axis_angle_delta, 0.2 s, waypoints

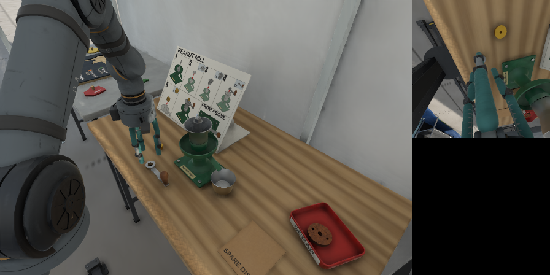R 450 211 69, 0 0 -100, 87 48 1, 54. Base. Camera 252 -338 573, 49 60 -63, 77 -64 -1

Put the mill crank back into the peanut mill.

position: 0.0 0.0 0.0; rotation: -0.19 0.83 -0.52 0.2
base: 0.0 0.0 0.0
